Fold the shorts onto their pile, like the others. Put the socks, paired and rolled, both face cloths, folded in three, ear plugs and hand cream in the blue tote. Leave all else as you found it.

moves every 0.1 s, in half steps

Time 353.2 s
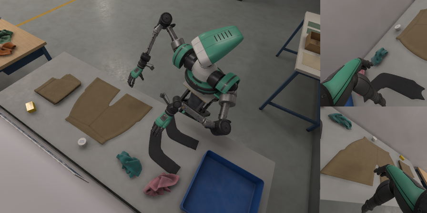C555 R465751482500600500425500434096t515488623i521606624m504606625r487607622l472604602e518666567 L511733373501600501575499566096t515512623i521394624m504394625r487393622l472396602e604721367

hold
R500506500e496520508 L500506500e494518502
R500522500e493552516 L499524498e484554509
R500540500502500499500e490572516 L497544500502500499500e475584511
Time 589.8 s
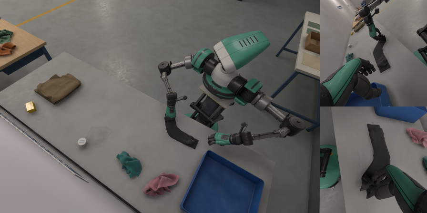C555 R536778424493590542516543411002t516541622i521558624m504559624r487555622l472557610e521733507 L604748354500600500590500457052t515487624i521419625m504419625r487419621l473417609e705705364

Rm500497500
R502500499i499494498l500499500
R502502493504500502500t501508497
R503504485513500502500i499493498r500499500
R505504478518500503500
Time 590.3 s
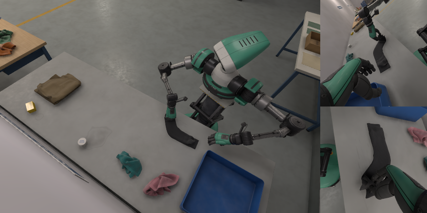C555 R536779423492589546516546413002t516541622i521558625m504558625r487554622l472556610e521734503 L604747354500600500590500457052t515487624i521419625m504419625r487419621l473417609e705705364

R505506472521500506500
R505506469524500506500m500497499
R507508471525500505500l500499500
R507508471525500505500
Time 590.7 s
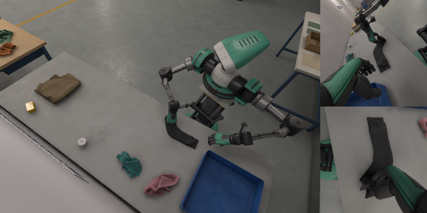C555 R537780417489579560514561422001t515541622i521557625m504557625r487553622l472556610e524733488 L604748354500600500590500457052t515487624i521419625m504419625r487419621l473417609e705705364

R505508472525500505500
R505506478525498505500
R506504482522498505500e519482448
R502502487504500502500e505484478
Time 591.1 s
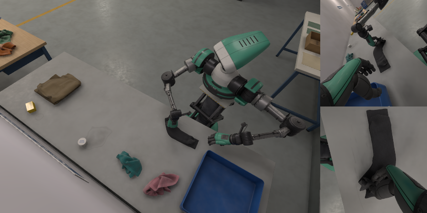C555 R538781412486566574512575435001t515541623i521557625m504557625r487553622l472555610e528731474 L604748354500600500590500457052t515487624i521419625m504419625r487419621l473417609e705705364

R501500492487500498500t501508497i500494498
R500500497479500497500t501504499i500496499m500499500r500501500l500502500
R500500500479500497500t500497501i500501500m500502500r500506500l500506500
R502498499478500495500t500491502i500504501m500505501r500508500
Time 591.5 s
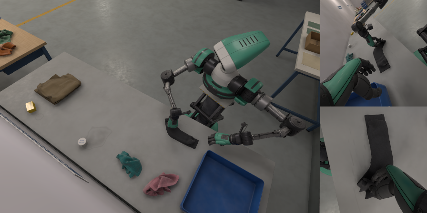C555 R538782411488574566513567427003t515540623i521558625m504558625r487555621l472557609e526731479 L604748354500600500590500457052t515487624i521419625m504419625r487419621l473417609e705705364

R500498497478500495500m500504500l500506500
R500500497479500497500t500490501i500506500m500506500r500507500l500507500
R500500497479500497500t500497500i500502500m500501500r500502500l500504500
R500500497478502495500t500494500i500506500m500505500r500506500l500506500
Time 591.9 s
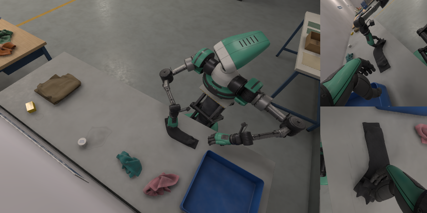C555 R538782409490584553515554417018t515530624i521563625m504564625r487564622l472565610e524733486 L604748354500600500590500457052t515487624i521419625m504419625r487419621l473417609e705705364

R500502494476502494500t500498500i500502500m500502500r500502500l500503500
R502504493476500494500t500494500i500506500m500506500r500506500l500506500
R501504492476500497500t500498500i500502500m500502500r500502500l500502500
R501504492476500497500t500495500i500505500m500505500r500506500l500505500
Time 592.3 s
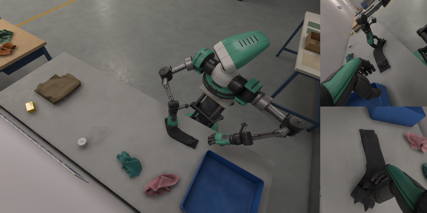C555 R539783407493593537516538409028t515525624i521568625m504568625r487569622l472571610e523735494 L604748354500600500590500457052t515487624i521419625m504419625r487419621l473417609e705705364

R502504493475500495500t500498500i500502500m500502500r500502500l500502500
R502502496475500495500t500494500i500505500m500505500r500505500l500506500
R500500500478500495500t500498500i500502500m500502500r500501500l500502500
R500490503476500497500t500496500i500504500m500504500r500504500l500504500
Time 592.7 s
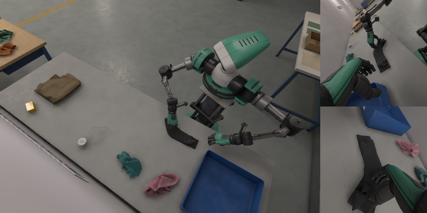C555 R539784406496598520518520404037t515521624i521573625m504573625r487573622l472576610e524738502 L604748354500600500590500457052t515487624i521419625m504419625r487419621l473417609e705705364

R500480506475500495500t500498500i500502500m500502500r500502500l500501500
R500468506475500495500t500497500i500503500m500503500r500503500l500503500
R501460507478500495500
R500462506482500497500t500497500i500502500m501502500r500503500l500503500
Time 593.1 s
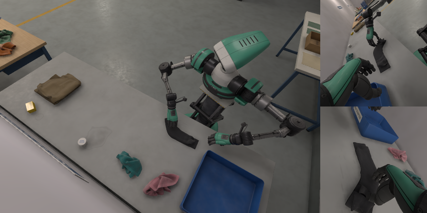C555 R539777406499600502518502402042t515518624i521576625m503576625r487576622l472578610e523738511 L604748354500600500590500457052t515487624i521419625m504419625r487419621l473417609e705705364

R500470506486500496500
R500482503i500501500m500501500
hold
hold
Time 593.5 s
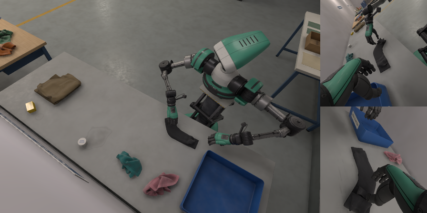C555 R539773406501600495518495402046t515516624i521577625m504577625r487578622l472580610e523737515 L604748354500600500590500457052t515487624i521419625m504419625r487419621l473417609e705705364

hold
R498500513494500500500t500499500i500501500m500501500e499492524
R495500525487500498500t500498500i500502500m500502500r500501500l500501500
R496502535485500497500
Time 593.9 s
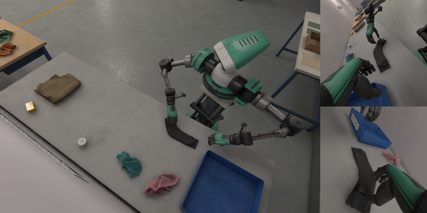C555 R538773410502599490518489402048t515515624i521578625m504578625r487579622l472581610e524736519 L604748354500600500590500457052t515487624i521419625m504419625r487419621l473417609e705705364

R495502538482500497500i500502500r501502500l500502500
R494502539481500495500i500501500m500501500
R494502536481500495500t500499500i500501500m500501500r500502500
R495502531481500495500i500501500m500501500
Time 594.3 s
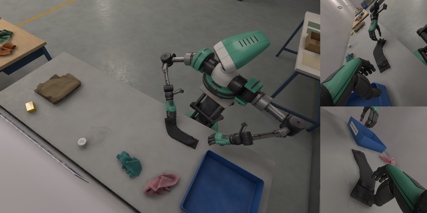C555 R537773417504597475517475405050t515514624i521580625m504580625r488581622l472582610e527732534 L604748354500600500590500457052t515487624i521419625m504419625r487419621l473417609e705705364

R497504524483500496500t500498500i500502500m500502500l500502499
R497508515486500496500r500501500
R498514510486500496500t500498500i500502500m500502500r500502500l500502500
R495524507486500496500i500501500
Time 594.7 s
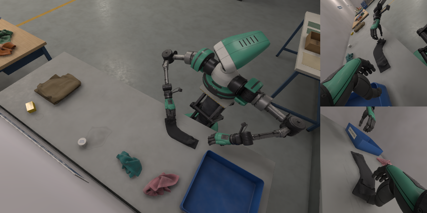C555 R537775420507593464517464408054t515512624i521582625m504582625r487582622l472585609e529730542 L604748354500600500590500457052t515487624i521419625m504419625r487419621l473417609e705705364

R497528505487500498500t500498500i500501500m500502500r500502500l500501500
R500524506490500498500i500501500m500501500
R500518503494500500500
R500510494497500500500
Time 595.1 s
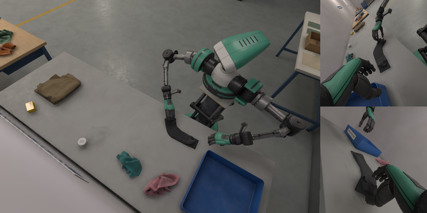C555 R536780421507591459516458411057t515511624i521583625m504583625r487584622l472585609e531730544 L604747354500600500590500457052t515487624i521419625m504419625r487419621l473417609e705705364

R504502486
R506498479
R505496475
R504496471
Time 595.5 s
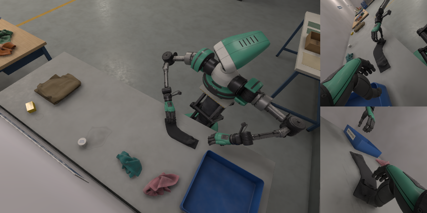C555 R537780416508591459516458411057t515511624i521583625m504583625r487584622l472585609e530734540 L604748354500600500590500457052t515487624i521419625m504419625r487419621l473417609e705705364

R505494469
R507494471
R505494472
R505494472
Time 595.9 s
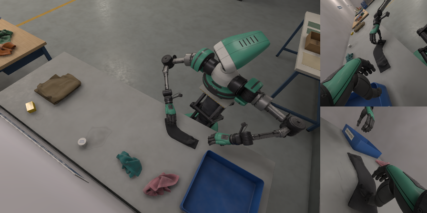C555 R539779409508591459516458411057t515511624i521583625m504583625r487584622l472585609e529738534 L604748354500600500590500457052t515487624i521419625m504419625r487419621l473417609e705705364

R505492472
R503492476
R503494482
hold
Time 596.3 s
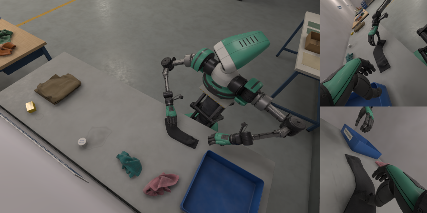C555 R539778404508591459516458411057t515511624i521583625m504583625r487584622l472585609e529740529 L604748354500600500590500457052t515487624i521419625m504419625r487419621l473417609e705705364

hold
hold
hold
R500502500507500502500t500503500i500499500m500499500r500495500l500495500
R500504500517500504500t501507500i500497500m500498500r500494500l500494500
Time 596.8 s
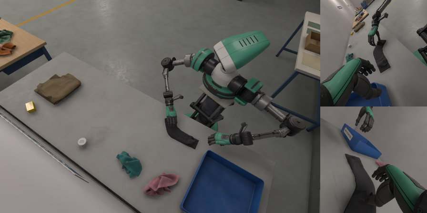C555 R539778405507592460516460410056t515511624i521583625m504583625r487583622l472584609e529741529 L604748354500600500590500457052t515487624i521419625m504419625r487419621l473417609e705705364

R502506499522500505500t500504500i500495500m500495500r500496500l500497500
R500508500525500505500t500503500i500498500m500498500r500496500l500497500
R500508500528500505500i500498500m500498500r500498500
R500508500528500505500t500504500i500495500m500495500r500495500l500495500
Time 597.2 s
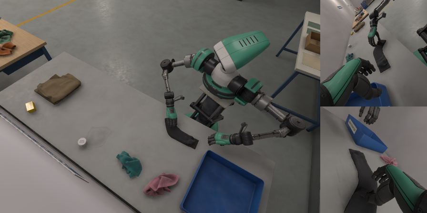C555 R539780405504597478517478404048t515516624i521579625m504579625r487577622l472579609e527741522 L604748354500600500590500457052t515487624i521419625m504419625r487419621l473417609e705705364

R501506502526500507500t500504500r500497500l500497500
R501508502525500505500t500504500i500495500m500495500r500495500l500496500
R500506503518500503500t500504500i500495500m500495500l500497500
R500504503513500502500t500502500i500498500m500499500r500495500l500495500
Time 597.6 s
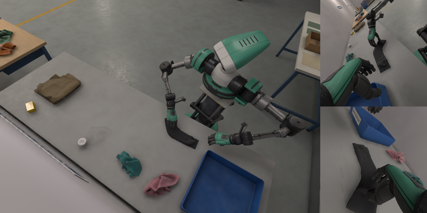C555 R539782406501600495518495402037t515521624i521572626m504573625r487572622l472574609e525740515 L604748354500600500590500457052t515487624i521419625m504419625r487419621l473417609e705705364

R500504506t500507498i500496499m500498499r500495500l500495500
R500502506500500500500t500504500i500495500m500495500l500496500
R500502506t500503500m500495500
R500502506497500500500t500502501i500496500m500496500r500497500l500497500
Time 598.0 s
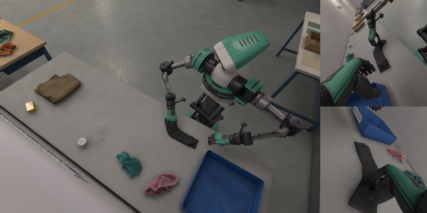C555 R539783407501600497518497402027t515526624i521567625m504568625r487567622l472569609e525740515 L604748354500600500590500457052t515487624i521419625m504419625r487419621l473417609e705705364

R500502506t500503500i500496500m500495500l500497500
R498500507t500504500i500495500m500495500r500496500l500496500
R500500506t500504500m500495500r500497500l500497500
R500502506497500500500t500504500i500496500m500495500r500496500l500496500
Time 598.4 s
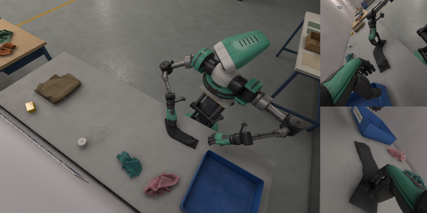C555 R539783408501600496518496402018t515530624i521562625m504562625r487563622l472565609e525740517 L604748354500600500590500457052t515487624i521419625m504419625r487419621l473417609e705705364

R500502506t500504500i500497500r500497500l500497500
Rt500504500i500496500m500496500r500496500l500495500
R498500504t500504500i500497500r500497500l500497500
R498500504t500504500i500495500m500495500r500495500l500495500
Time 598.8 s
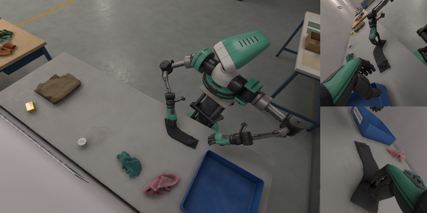C555 R539783409501600495518495402008t516534624i521558626m504558625r487558622l472560609e525740518 L604748354500600500590500457052t515487624i521419625m504419625r487419621l473417609e705705364

Rt499504500i500494500m500495500r500495500l500495500
Rt499504500i500494500m500495500r500495500l500495500
Rt500504500i500494499m500495500r500494500l500495500
Rt500505500i500494499m500495500r500494500l500495500
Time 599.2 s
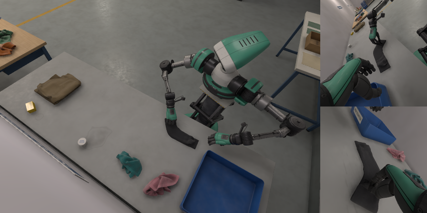C555 R539783410501600495518495402000t515539624i521551626m504552626r487552622l472554609e525740519 L604748354500600500590500457052t515487624i521419625m504419625r487419621l473417609e705705364

Rt500505500m500495500r500495500l500495500
Rt500506500
Rt500508499
Rt501507498i499497499m501496498
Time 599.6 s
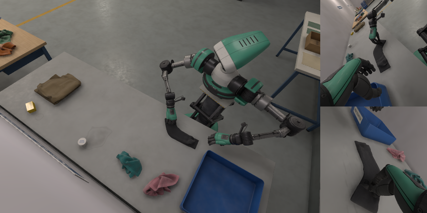C555 R539783410501600495518495402000t515539626i521548625m503550627r487547622l472549609e525740519 L604748354500600500590500457052t515487624i521419625m504419625r487419621l473417609e705705364

Rt501512496i499494498m501494497
Rt502517493i499492496m501493496
Rt502519493i499491496
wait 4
Rt501515494i498492497m501494497r500501500l500501500
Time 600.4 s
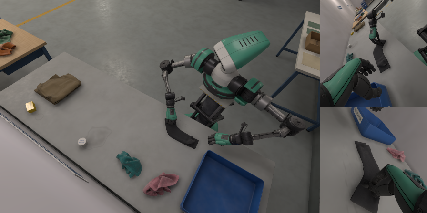C555 R539783410501600495518495402000t515541625i522549625m504550627r487547622l472549609e525740519 L604748354500600500590500457052t515487624i521419625m504419625r487419621l473417609e705705364

R500500500502500499500t501510497i499496499m501497498r500503500l500503500
R500500500503500500500t500498499i500508501m500506499r500507500l500508500
R499500498504500502500t500501499i500503500m500502498r500505500l500504500
Rt500495499i500508500m500508499r500507500l501506500
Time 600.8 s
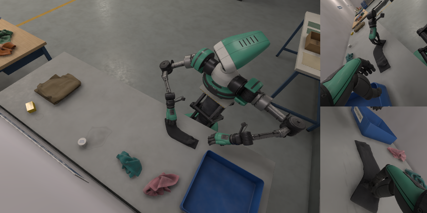C555 R538783409500600497518497402000t514539625i521550626m504553625r487553622l472555609e525740518 L604748354500600500590500457052t515487624i521419625m504419625r487419621l473417609e705705364

R500502497503500500500t501500500i500504500m500501500r500502500l500502500
R502502499504500499500t501495500i500507499m500506500r500506500l500506500
R502502499506500500500t500490500i500512500m500509500r500508500l500507500
R500504500m500510500r500508500l500507500
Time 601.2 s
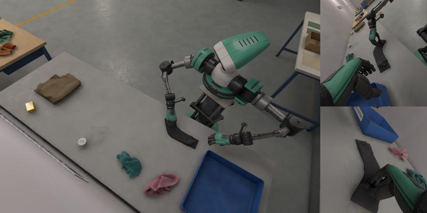C555 R539784409500600500518500402015t515532624i521562625m504562625r487561622l473562609e525740516 L604748354500600500590500457052t515487624i521419625m504419625r487419621l473417609e705705364

R499508498503500500500i500507500r500507500l500508500
R500510500503500500500
R500508500504500502500t500501500i500498500m500498500r501500500l500501500
R500504500501500502500r500498500
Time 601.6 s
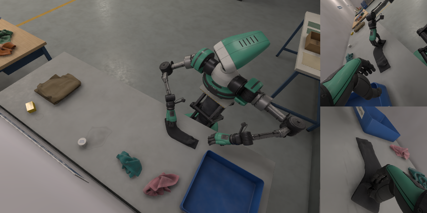C555 R538786409500600503518503402021t515529624i521565625m504565625r488565622l473567609e525740515 L604748354500600500590500457052t515487624i521419625m504419625r487419621l473417609e705705364

Rt500504500r500497500l500498500
R500500503497500500500t500503500r500494500l500494500
Rt501507498i500497499m500499499r500495500l500494500
R500500503t500503500i500495500m500495500r500497500l500497500
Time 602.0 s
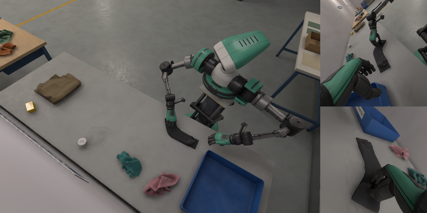C555 R538786409500600501518501402014t515534624i521562625m504563625r488559622l473561609e525740516 L604748354500600500590500457052t515487624i521419625m504419625r487419621l473417609e705705364

R500500503499500498500t500502500i500498500m500499500r500498500l500498500
R501500504t500498501r500498500l500498500
R500500506497500500500t500503500i500495500m500495500r500496500l500495500
Rt500504500i500495500m500496500r500495500l500495500
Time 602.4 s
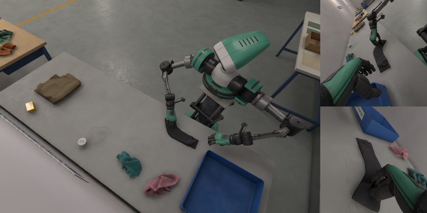C555 R538786410500600500518500402008t515535624i521558626m504559625r488556622l473558609e525740517 L604748354500600500590500457052t515487624i521419625m504419625r487419621l473417609e705705364

Ri500495500m500495500r500495500l500495500
Rt500504500i500494500m500495500r500494500l500495500
Rt500504500r500494500l500495500
Rt500504500i500493499m500495500r500495500l500495500
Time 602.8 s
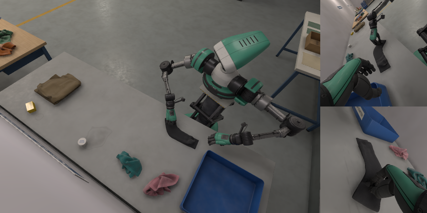C555 R538786410500600500518500402000t515539625i521553626m504554625r487549622l472552609e525740517 L604748354500600500590500457052t515487624i521419625m504419625r487419621l473417609e705705364

R500498500t500505500i500493498m500495500
Rt500506500m500494500
Rt500508499m500494499
Ri500499500m500497499
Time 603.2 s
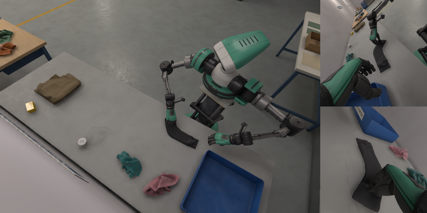C555 R538786410500600500518500402000t515540626i521549625m503551627r488547622l472549609e525740517 L604748354500600500590500457052t515487624i521419625m504419625r487419621l473417609e705705364

Rt501510496i499497499m501496497
Rt501515495i499494498m501494497
Rt502518493i499492497m501492496
Ri499492497
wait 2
R500498500504500502500
R500492500510500502500
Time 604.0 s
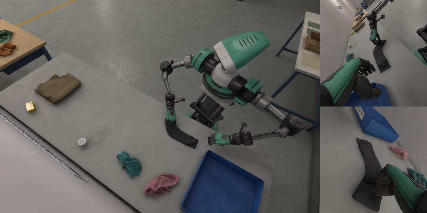C555 R538786410500600501518501402000t515541625i521548625m504552627r488547622l472549609e525740517 L604748354500600500590500457052t515487624i521419625m504419625r487419621l473417609e705705364

R501488502515500503500
R500488503518500503500
R500488503521500503500
R498490504522500505500
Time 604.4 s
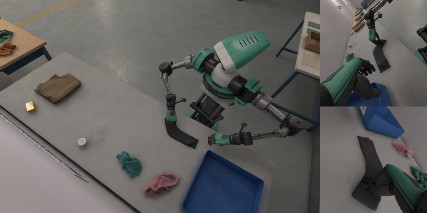C555 R538784411498599514517514403000t515541625i521548625m504552627r488547622l472549609e524739511 L604748354500600500590500457052t515487624i521419625m504419625r487419621l473417609e705705364

R500492506522498505500
R499496508524500503500e492484465
R499496511525500505500
R498496513528500505500
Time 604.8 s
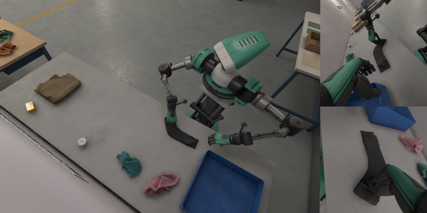C555 R538782414495595531517531407000t515541625i521548625m504551627r488547622l472549609e522736503 L604748354500600500590500457052t515487624i521419625m504419625r487419621l473417609e705705364

R497498515529500507500
R497498518529500507500
R497498518528500505500
R497500515525500505500
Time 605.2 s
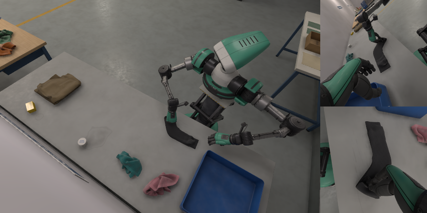C555 R537782418491586550515551415000t515541625i521548625m504551627r488547622l472549609e522734496 L604748354500600500590500457052t515487624i521419625m504419625r487419621l473417609e705705364

R499500514521500503500
R499500511515500503500
R498500507510498502500
hold
